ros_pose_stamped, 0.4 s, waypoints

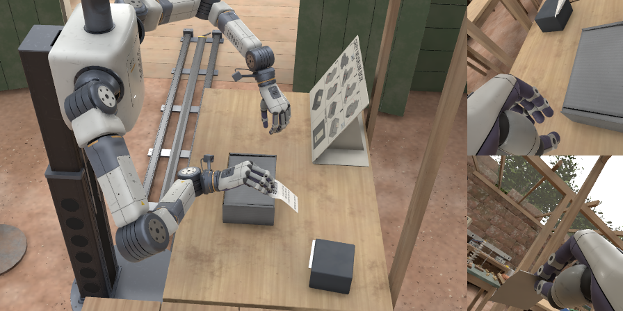R 512 -165 1004, 90 -8 -42, 42 -4 91, 0, tips 14 40 124, 21 50 125, 5 54 124, -12 48 121, -27 50 109. L 507 142 962, -7 -6 -100, -63 78 0, 20, tips 15 -29 124, 21 -65 126, 4 -64 125, -13 -65 121, -27 -66 109. Base. Camera 484 -1335 2134, -5 75 -66, 100 6 0
right_pose: {position: {x: 0.5118, y: -0.1645, z: 1.0043}, orientation: {x: 0.623, y: 0.569, z: 0.363, w: 0.396}}
right_gripper: {position: 0.0000}
right_thumb: {thumb_x: 0.0144, thumb_y: 0.0404, thumb_z: 0.1237}
right_index: {index_x: 0.0208, index_y: 0.0497, index_z: 0.1253}
right_middle: {middle_x: 0.0045, middle_y: 0.0537, middle_z: 0.1242}
right_ring: {ring_x: -0.0123, ring_y: 0.0478, ring_z: 0.1210}
right_little: {little_x: -0.0274, little_y: 0.0500, little_z: 0.1092}
left_pose: {position: {x: 0.5075, y: 0.1421, z: 0.9623}, orientation: {x: 0.334, y: -0.942, z: 0.014, w: 0.043}}
left_gripper: {position: 0.0204}
left_thumb: {thumb_x: 0.0152, thumb_y: -0.0291, thumb_z: 0.1245}
left_index: {index_x: 0.0208, index_y: -0.0647, index_z: 0.1255}
left_middle: {middle_x: 0.0037, middle_y: -0.0642, middle_z: 0.1247}
left_ring: {ring_x: -0.0128, ring_y: -0.0652, ring_z: 0.1213}
left_little: {little_x: -0.0272, little_y: -0.0664, little_z: 0.1094}
base: {forward: 0.0000, left: 0.0000, turn_left: 0.000}

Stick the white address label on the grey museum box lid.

right_pose: {position: {x: 0.4553, y: -0.0538, z: 0.9935}, orientation: {x: 0.605, y: 0.588, z: 0.374, w: 0.386}}
right_thumb: {thumb_x: 0.0174, thumb_y: 0.0534, thumb_z: 0.1197}
right_index: {index_x: 0.0208, index_y: 0.0457, index_z: 0.1233}
right_middle: {middle_x: 0.0045, middle_y: 0.0497, middle_z: 0.1232}
right_ring: {ring_x: -0.0122, ring_y: 0.0475, ring_z: 0.1208}
left_pose: {position: {x: 0.5064, y: 0.1053, z: 0.9622}, orientation: {x: 0.211, y: -0.977, z: 0.003, w: 0.013}}
left_gripper: {position: 0.0206}
left_thumb: {thumb_x: 0.0152, thumb_y: -0.0287, thumb_z: 0.1242}
left_index: {index_x: 0.0211, index_y: -0.0651, index_z: 0.1252}
left_middle: {middle_x: 0.0037, middle_y: -0.0635, middle_z: 0.1250}
left_little: {little_x: -0.0271, little_y: -0.0663, little_z: 0.1094}
base: {forward: 0.0000, left: -0.0001, turn_left: 0.000}
